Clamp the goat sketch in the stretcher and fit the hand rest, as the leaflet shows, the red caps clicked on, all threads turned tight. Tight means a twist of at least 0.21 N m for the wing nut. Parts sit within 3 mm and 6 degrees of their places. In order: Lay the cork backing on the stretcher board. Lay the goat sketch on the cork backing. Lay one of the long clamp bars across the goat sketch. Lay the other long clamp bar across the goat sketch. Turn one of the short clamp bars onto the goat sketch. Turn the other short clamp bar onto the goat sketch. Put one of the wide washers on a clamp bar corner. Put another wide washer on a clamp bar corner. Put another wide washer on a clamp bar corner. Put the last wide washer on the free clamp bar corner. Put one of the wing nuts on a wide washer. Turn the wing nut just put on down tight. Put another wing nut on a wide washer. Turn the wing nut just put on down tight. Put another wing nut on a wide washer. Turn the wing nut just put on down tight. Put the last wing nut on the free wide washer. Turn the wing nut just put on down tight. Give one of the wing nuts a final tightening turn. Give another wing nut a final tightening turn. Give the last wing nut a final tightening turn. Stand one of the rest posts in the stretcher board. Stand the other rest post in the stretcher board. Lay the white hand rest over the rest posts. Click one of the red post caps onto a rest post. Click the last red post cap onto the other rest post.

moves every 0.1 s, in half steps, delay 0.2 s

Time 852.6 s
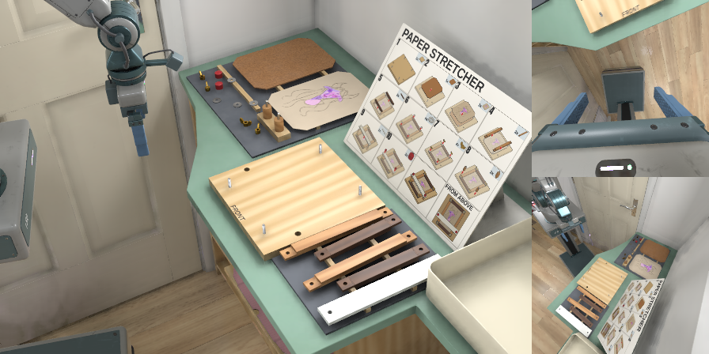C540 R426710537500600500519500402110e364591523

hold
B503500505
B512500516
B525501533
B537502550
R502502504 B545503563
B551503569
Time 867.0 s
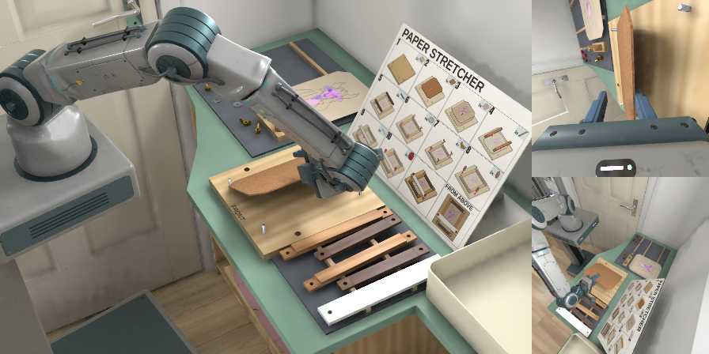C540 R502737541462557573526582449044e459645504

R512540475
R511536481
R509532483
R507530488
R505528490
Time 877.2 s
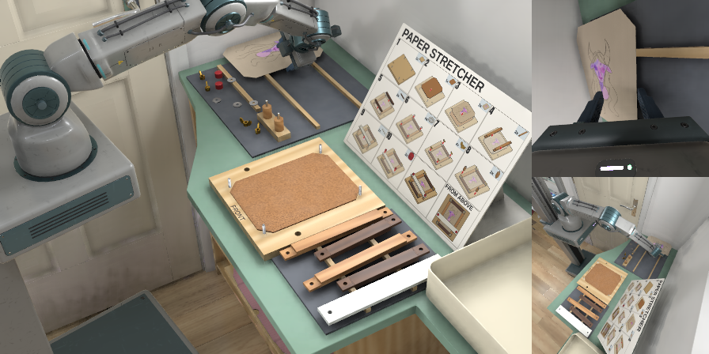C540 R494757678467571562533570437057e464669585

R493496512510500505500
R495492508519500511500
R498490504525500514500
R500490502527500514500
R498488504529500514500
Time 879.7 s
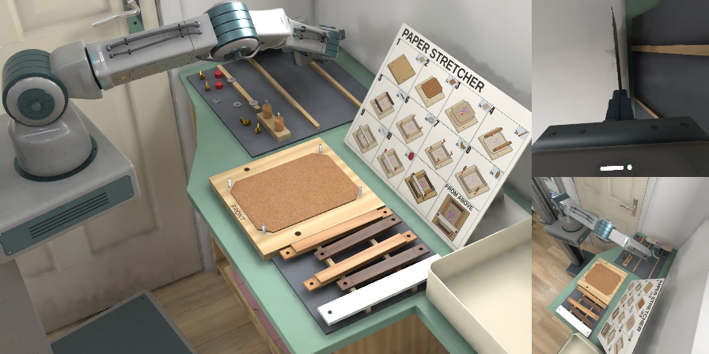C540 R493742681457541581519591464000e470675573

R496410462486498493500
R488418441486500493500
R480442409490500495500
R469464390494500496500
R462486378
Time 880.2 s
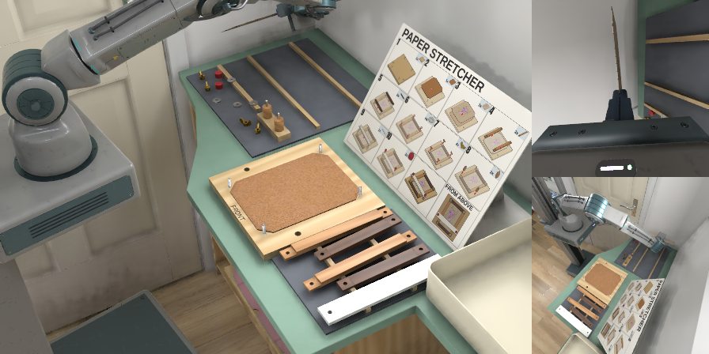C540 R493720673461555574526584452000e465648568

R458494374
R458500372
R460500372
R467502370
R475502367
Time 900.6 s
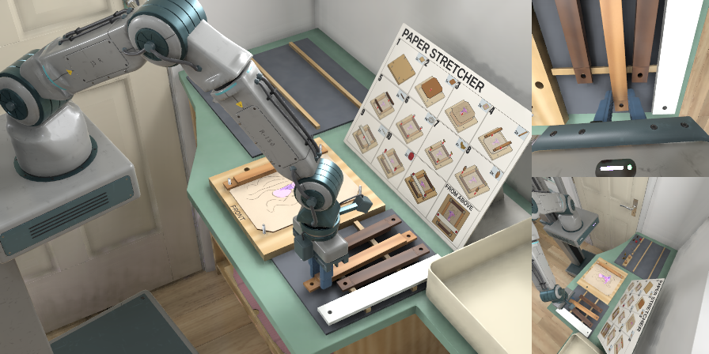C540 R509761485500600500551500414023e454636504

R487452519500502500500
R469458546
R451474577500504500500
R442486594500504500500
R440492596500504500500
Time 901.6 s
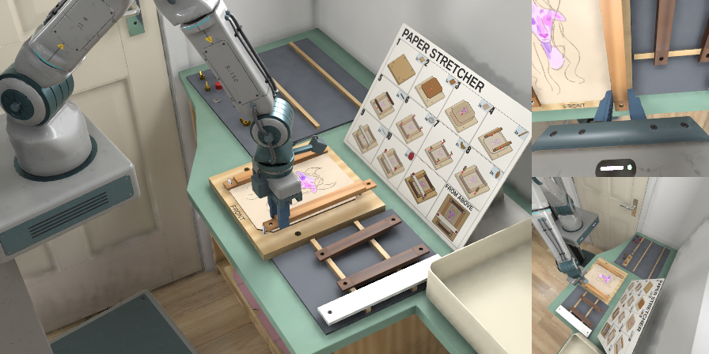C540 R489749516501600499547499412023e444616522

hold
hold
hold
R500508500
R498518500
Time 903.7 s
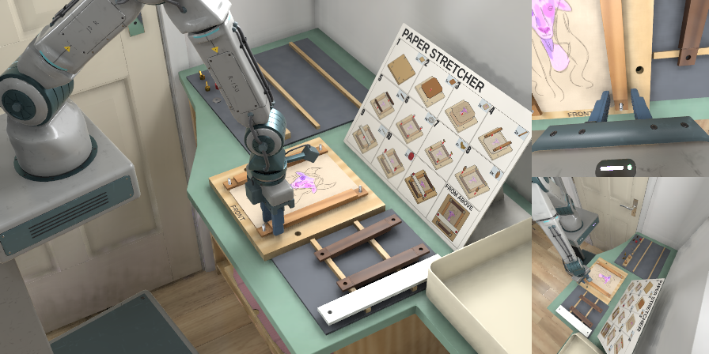C540 R487757520500600500546500411034e449620524

R556472474
R588484460
R607496449
R613504447500498500500
R593516456
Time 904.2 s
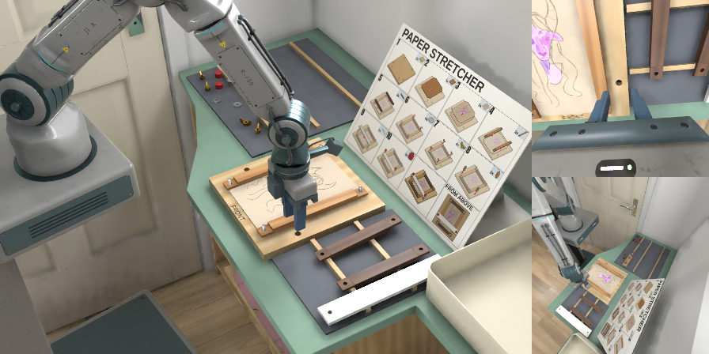C540 R501751514500600500546500411034e448619521

R558528472
R527530488
R510516497
hold
hold
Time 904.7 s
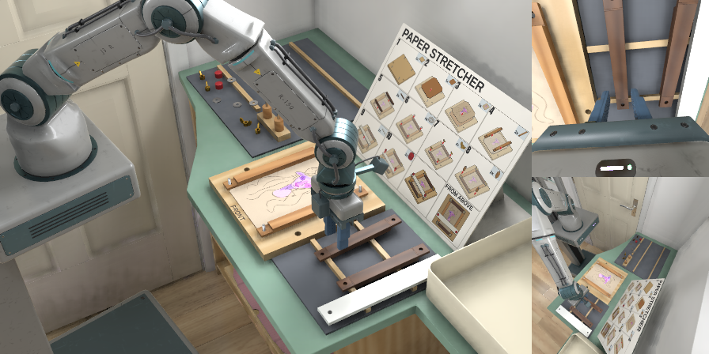C540 R518756506500600501547501412034e457633516

hold
R500512500
R500524498
R500530498
R500526498
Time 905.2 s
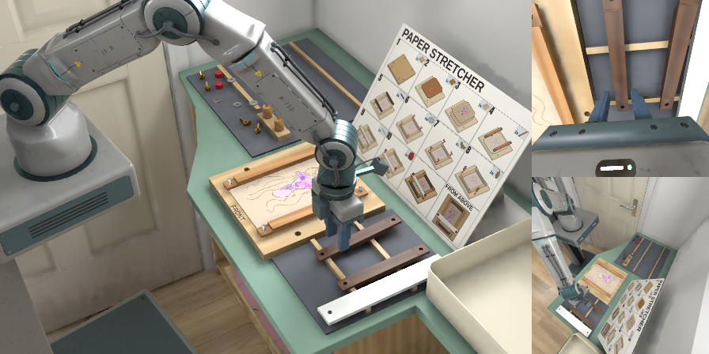C540 R518757506500600500547500412034e458634516

R500516500
hold
hold
R500498500500500500466
hold
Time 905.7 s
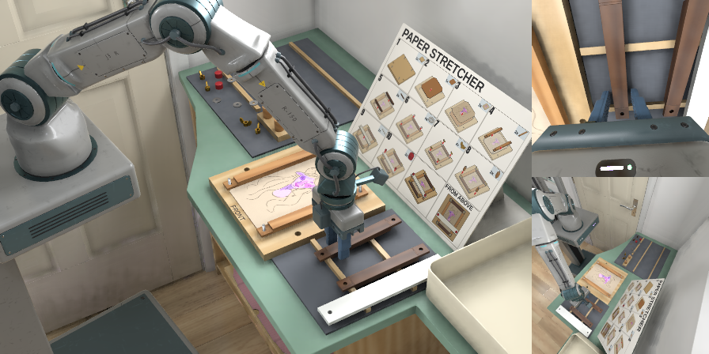C540 R518762506500600500547500412034e460638516

hold
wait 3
R500486500
R500472502
R498454506500504500500
R499446518498512500500
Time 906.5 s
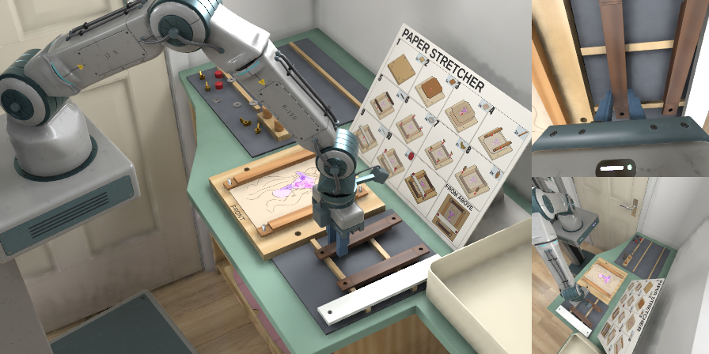C540 R518760506500600500547500412023e459637516

R500454554498536502500
R500472594500562502500
R500488616500578504500
R500496620500580504500
R500500620500580504500
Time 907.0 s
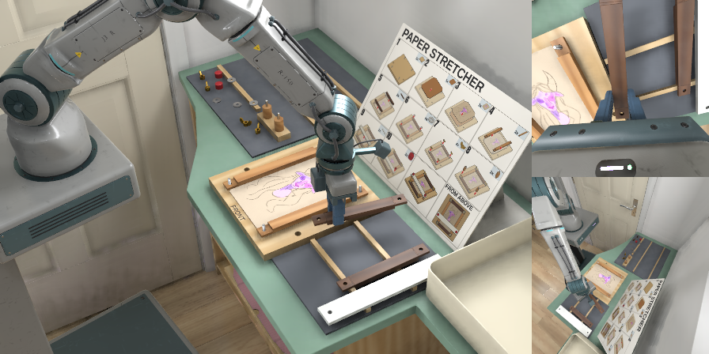C540 R518750519499600500517500401023e457629526

R500500620500582502500
R500498618500582502500
R500500618502582502500
R500502616504580502500
R499504610502574502500
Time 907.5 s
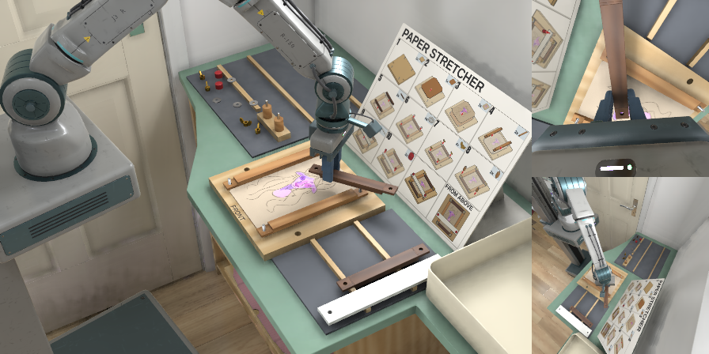C540 R517750550497600502447500416023e458628550

R499510584502558502500
R502516556502538500500
R502514524502518500500
hold
R500500500
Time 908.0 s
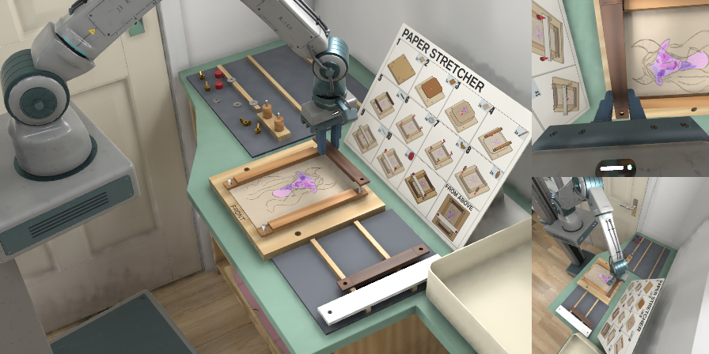C540 R517752572497600505412500453023e456631568

hold
R500500500
R500510502
R500522502
R500530500
R500530500
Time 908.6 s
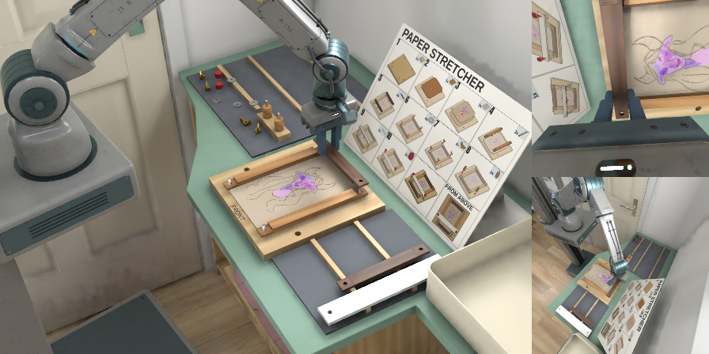C540 R517754572497600506412500453023e457632568

R500524502
hold
hold
R498492502
R498478502
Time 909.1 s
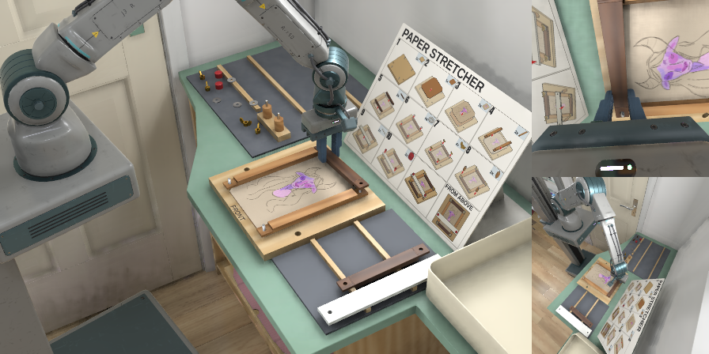C540 R517758572498600505412500453023e458636569

R500468500500502500500
R500468500
R500480500
hold
hold
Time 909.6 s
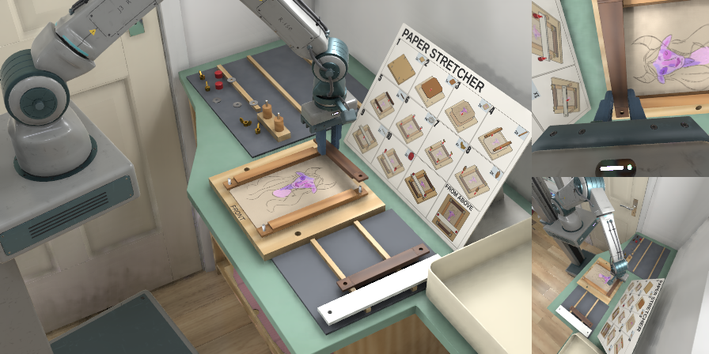C540 R517752573497600505411500454023e456632569

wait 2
R500506500
R500514500500498500500
R500520500
R500522500
R498524500
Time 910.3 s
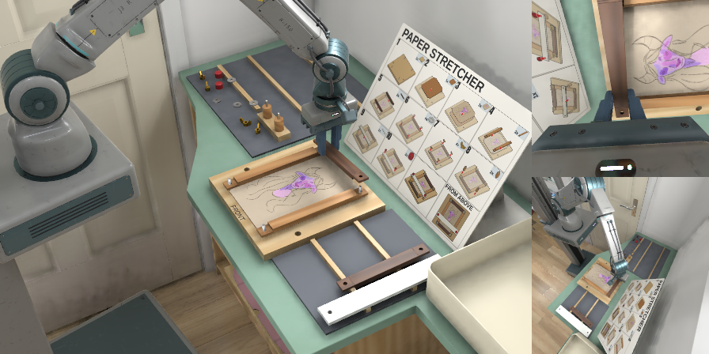C540 R517754572497600505412500453023e456633569

R500524500
R500516500
R500506502
hold
hold
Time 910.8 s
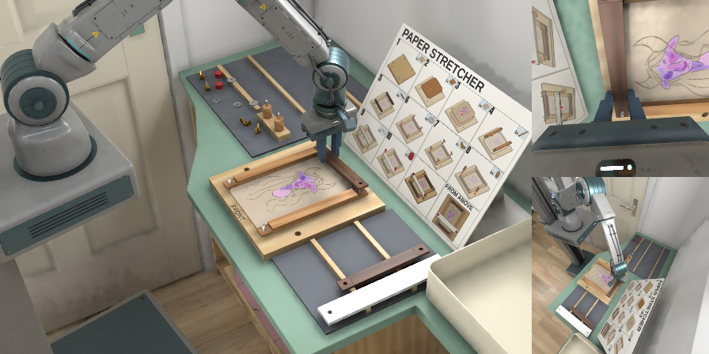C540 R517758572497600505411500453023e458636569

R500492502
R500478502
R498468500
R498466500
R500480500
hold
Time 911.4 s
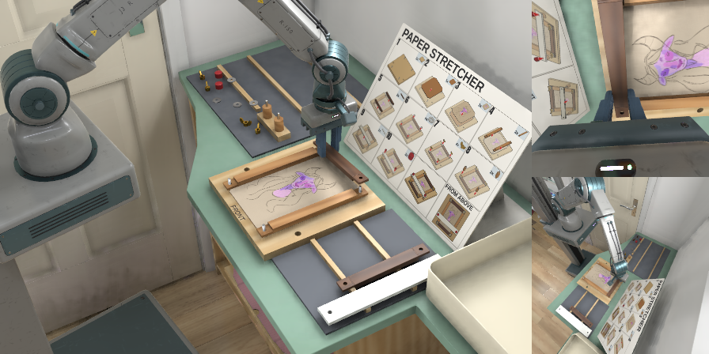C540 R517754572497600505412500453023e457633569

hold
hold
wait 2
R500506498
R500512498
R500520498
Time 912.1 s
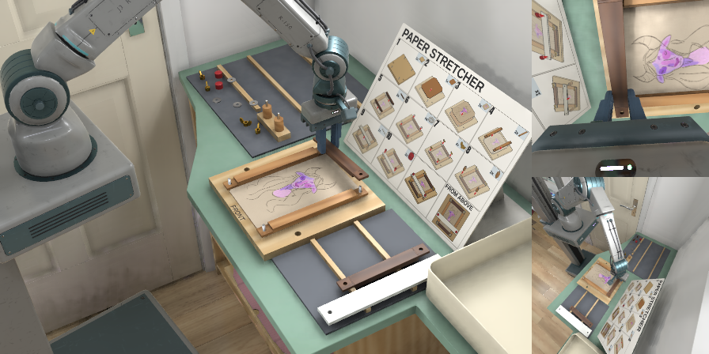C540 R517752573497600505412500453023e456632569

R500522500
R500524500
R500524500
hold
R500506500
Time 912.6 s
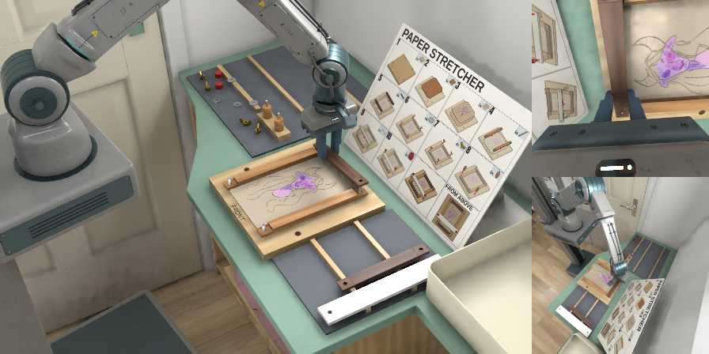C540 R517757572497600505412500453023e458635569

hold
hold
R500492502
R500478502
R500468500
R498466500
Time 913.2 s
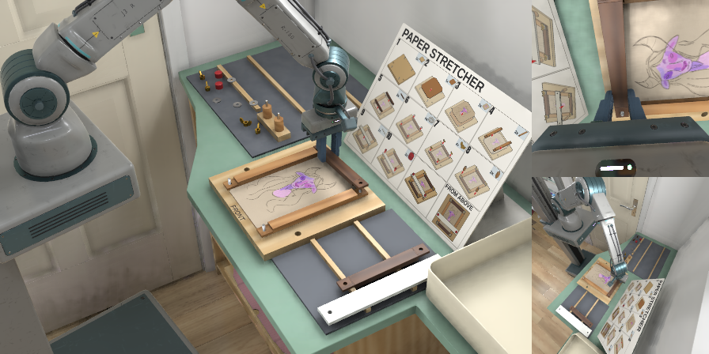C540 R517757572497600505412500453023e458635569

R500480500
hold
R500500500
hold
hold
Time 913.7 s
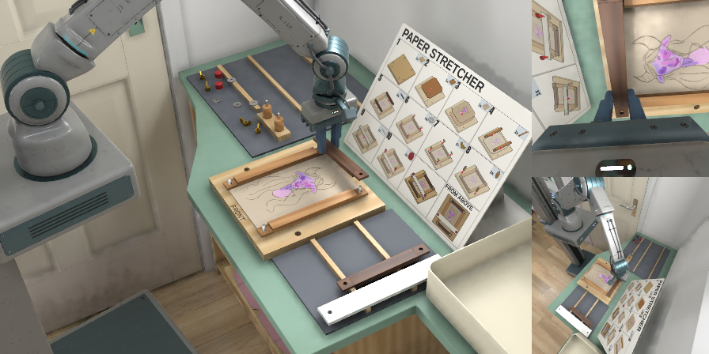C540 R517752573497600505412500453023e456632569

hold
R500510500
R500522498
R500532498
R500530498
R500520498
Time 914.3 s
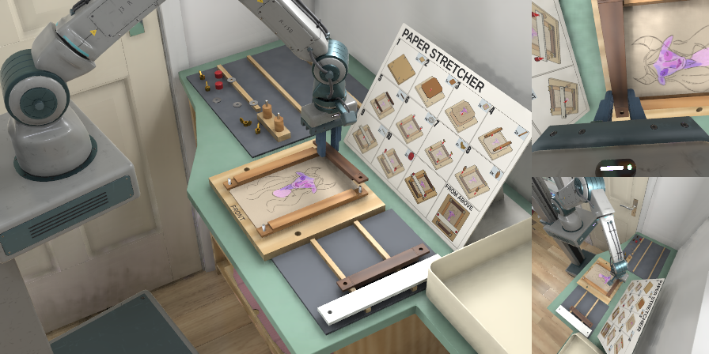C540 R517755572497600505412500453023e457633569

hold
hold
R500502500500500500511
hold
hold
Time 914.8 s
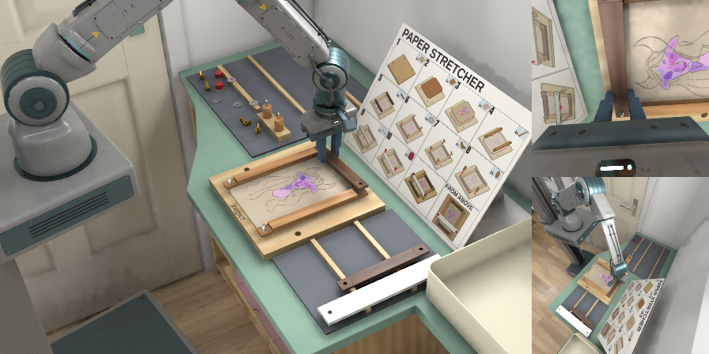C540 R517758572497600505412500453023e458635568

R500500500
R500492500
R500480500
R501472486500492500500
R501474460500480500500
R503484426498466498494
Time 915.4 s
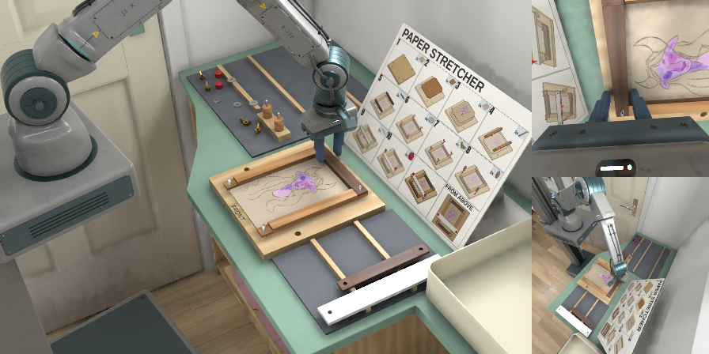C540 R517757572497600505412500453034e458635568

R505492395498450498500
R504498379498442498500
R504500371498438500500
R506500373498438498500
R506500375500438498500
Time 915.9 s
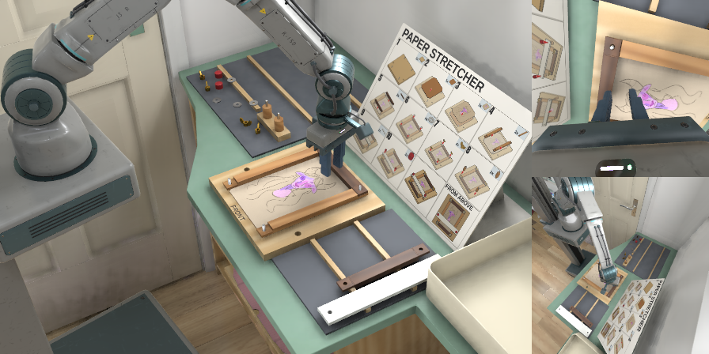C540 R518753552497600503432500426028e459631555

R506500375500438498500
R506500373500438498500
R506502373498438498500
R506500375500438498500
R506500377500438498500
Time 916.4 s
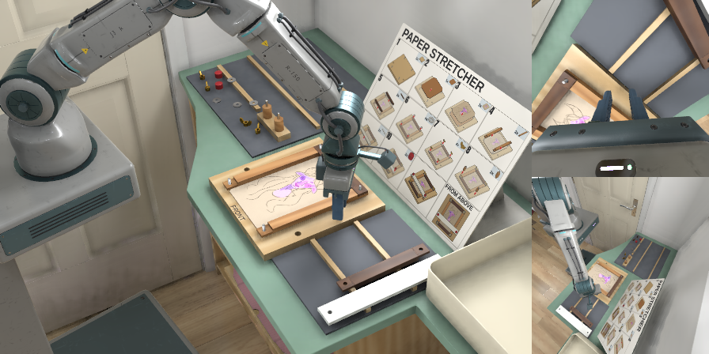C540 R520753519498600501482500402028e460632532

R504502377500440496500
R503510396500448498500
R503518426500462498500
R503518460500478498500
hold
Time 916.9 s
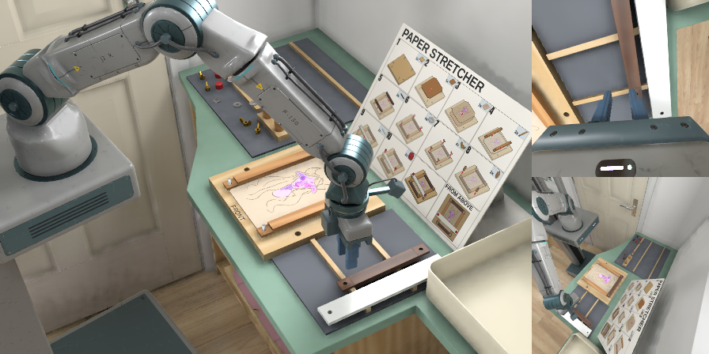C540 R521754488500600500534500406028e458638510

hold
R500500502
hold
R500512500
R500530502
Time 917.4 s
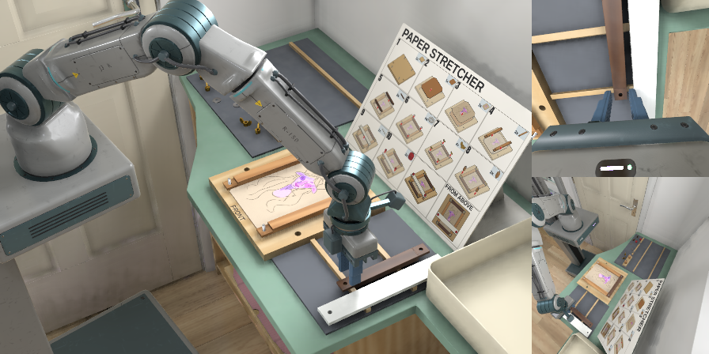C540 R522756483500600500543500410028e458641506

R500534502
R498520500
R498504498500502500500
hold
hold
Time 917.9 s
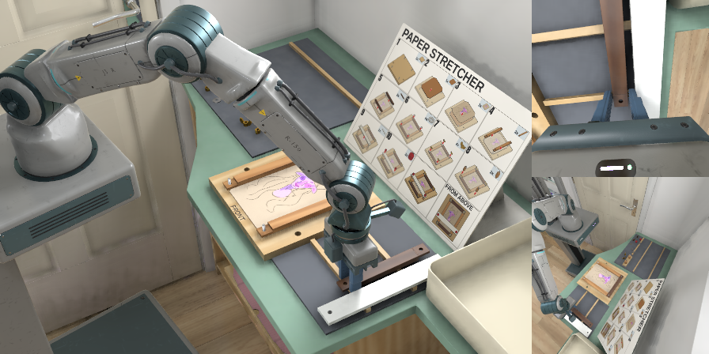C540 R522761483500600500543500410028e459644505

R500500500500500500472
hold
hold
hold
hold
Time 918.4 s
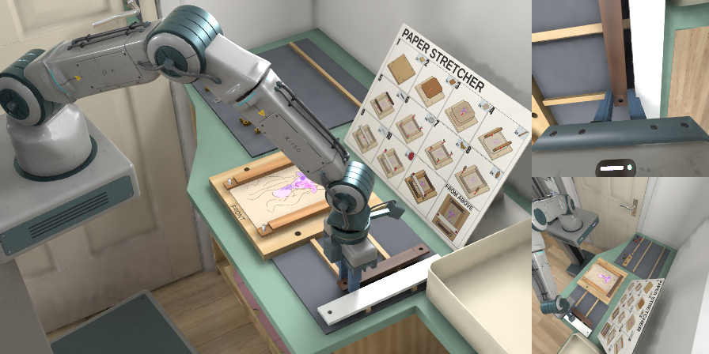C540 R522761483500600500542500409023e459644505

hold
R500486502
R500470504e488480499
R495450510500504500500
R483442519500512500500
R457454551500532502500
R431474583500552502500
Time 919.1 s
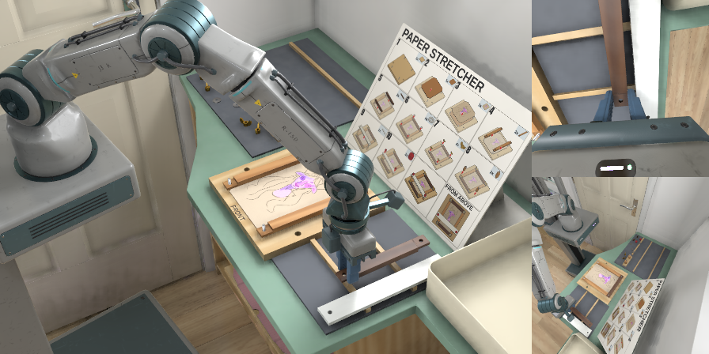C540 R521756484500600500542500409023e457641505

R418490600500562504500
R416496602500564504500
R416500602500566504500
R414500602500566504500
R414498602500564504500
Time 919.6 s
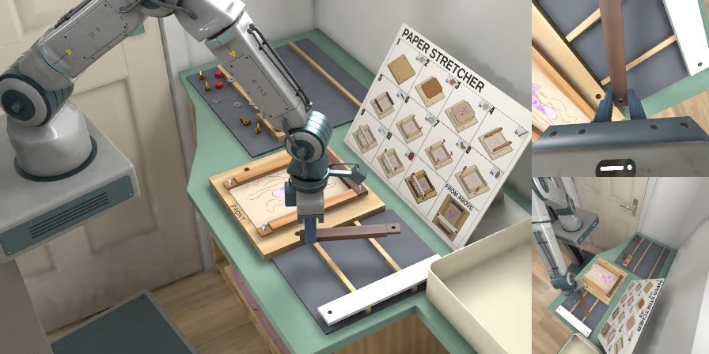C540 R503750506498600500493500400023e451624520

R416500602502564502500
R417500604502564502500
R417500604502564504500
R418500602502564504500
R422502597502562502500
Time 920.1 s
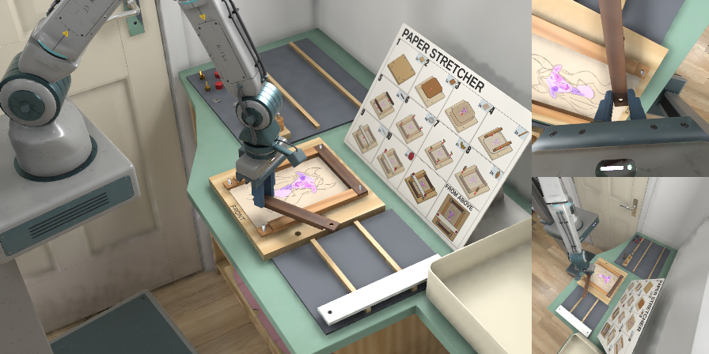C540 R483750530497600502444500417023e444613539

R437510576502548502500
R457516551502532502500
R479514523502516500500
hold
hold
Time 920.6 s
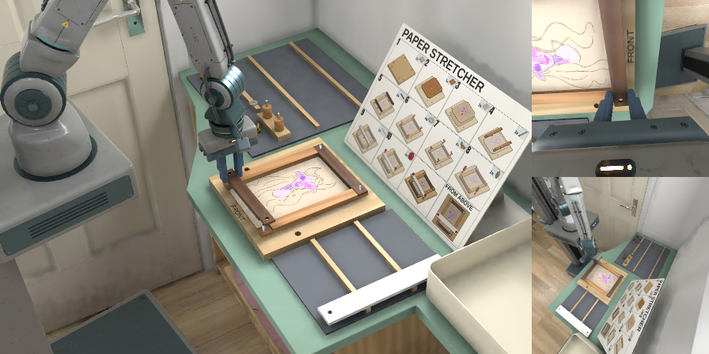C540 R464752552497600505412500453023e439609552

hold
R500510502
R498522502
R500530502
R502528500
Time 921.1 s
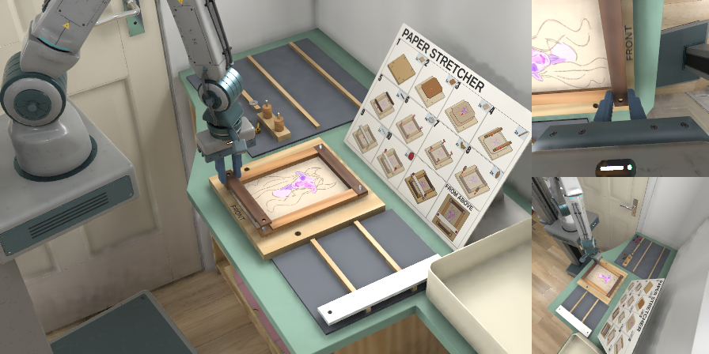C540 R464753552497600505411500454023e440610551

R500518500
R500504500
R500502500
hold
hold
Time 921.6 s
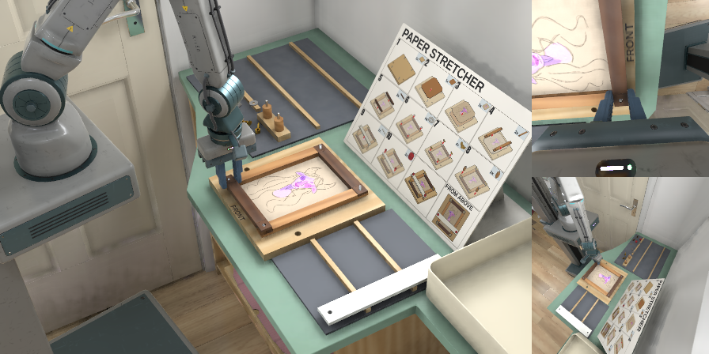C540 R464756552498600506411501454023e443612550

hold
R500498500
R500498500500500500510
R500498500500500500507
hold
hold
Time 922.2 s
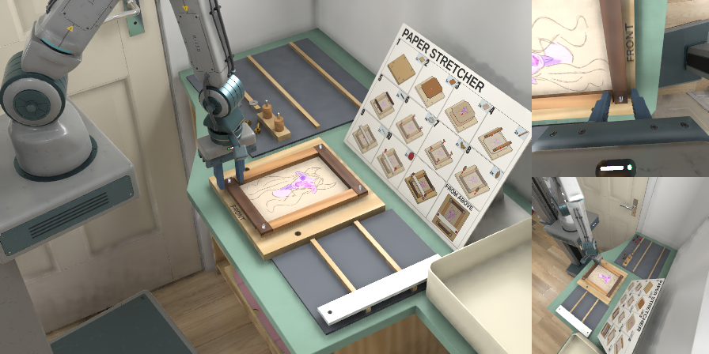C540 R464756552497600506411500454033e443612550

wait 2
R500498500
R500486500
R500472502
R501456512
R504448528
R508458568498498500500
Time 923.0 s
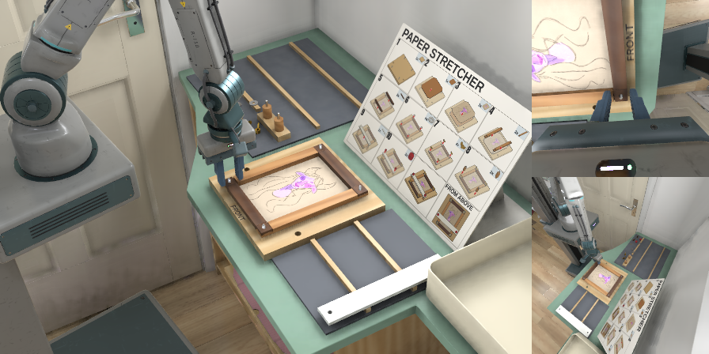C540 R464754552498600506411500454030e441610552

R513476605496496498500
R516492627496494498500
R519498631
R518500629498496500500
R518500629498494498500
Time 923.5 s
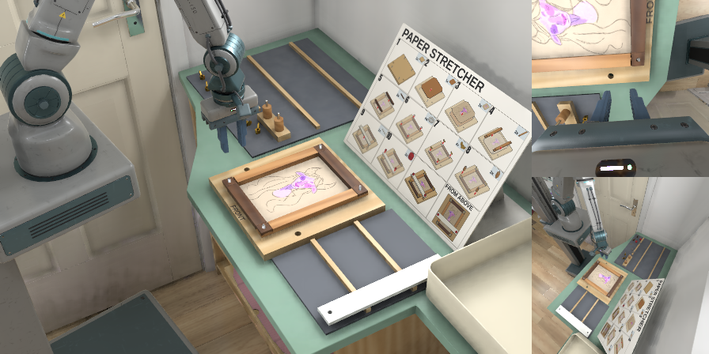C540 R466745572498600504412500452030e430606568

R517500631498494498500
R516500629498496498500
R518502629498496498500
R518506627498494498500
R516522621
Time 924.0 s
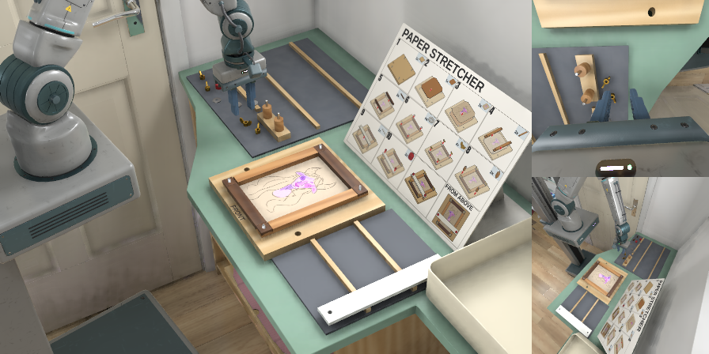C540 R471745606499600501414500448030e424613589

R515538605500496498500
R510552563
R506554524
R502536500
R500514498
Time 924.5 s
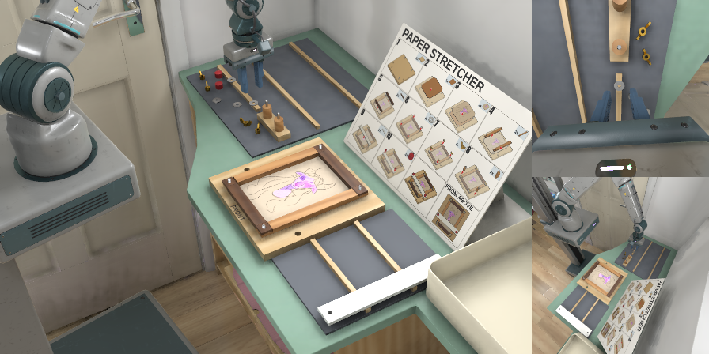C540 R474752634500600499416499445030e423627606

hold
R500500498500500500500
R500502498
R500512498
R500522496
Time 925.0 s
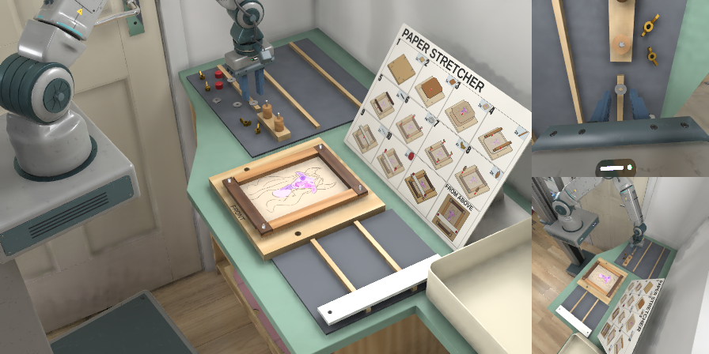C540 R474757634500600500416500445030e425630607

R500526496
R500524498
hold
R500504500
hold
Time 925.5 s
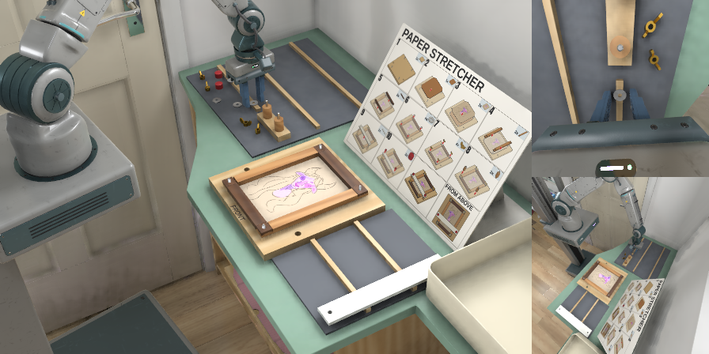C540 R474762633500600500416500445030e427633608

R500500500500500500486
hold
hold
hold
hold
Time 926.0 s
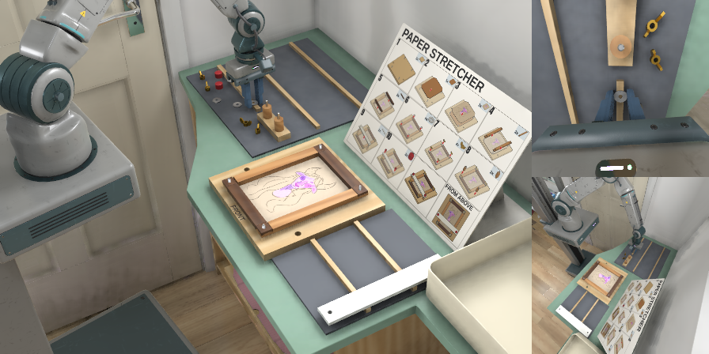C540 R474762633500600500416500445021e427633608

hold
R500492500
R500480500
R500456500
R504436494500496500500
R524428464500482500500
R548436433500466500500
R566462406500456502500
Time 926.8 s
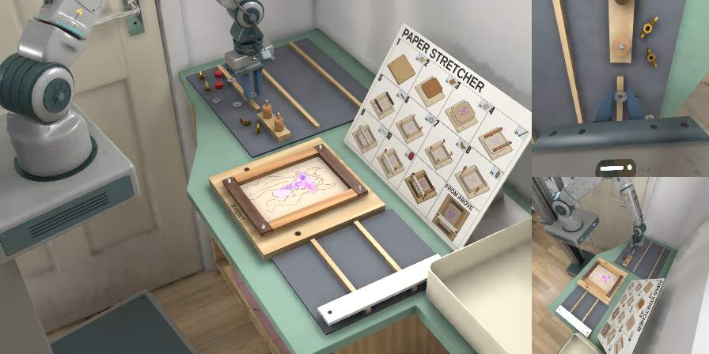C540 R474754633500600500417500444021e424628606

R573484395500450502500
R577498393498446500500
R577500393500446500500
R577500393500446500500
R575500391500448500500
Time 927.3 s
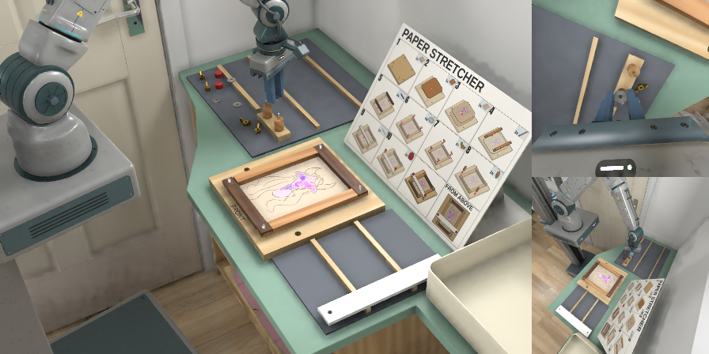C540 R491745610500600500444500417021e435621589

R575506395500448500500
R568516401500452500500
R548532433500466500500
R522544469500484498500
R506532494
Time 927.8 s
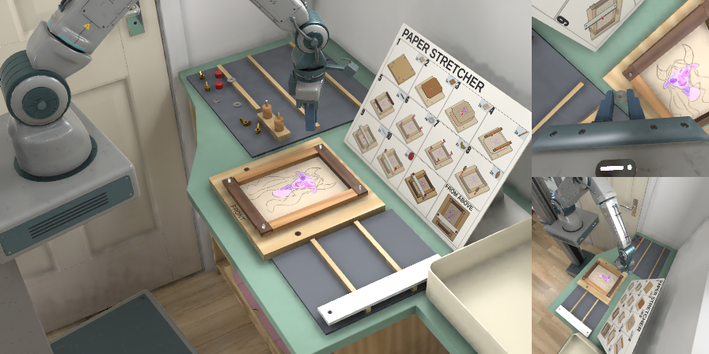C540 R510746583500600500488500401021e450625570

hold
R500500498500500500500
R500500500
hold
R500506502
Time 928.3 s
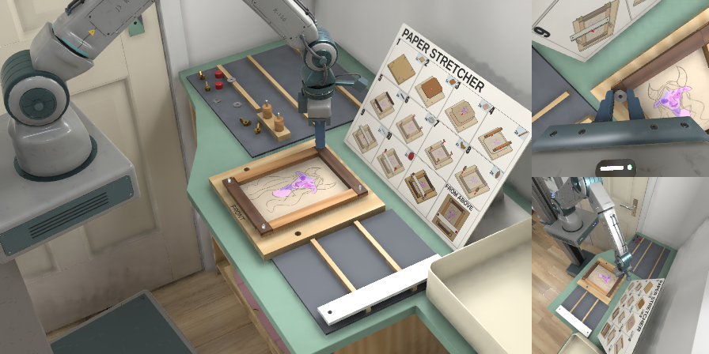C540 R513752579500600500495500400021e454629568

R500514502
R500520502
R500518500
R500510500
hold
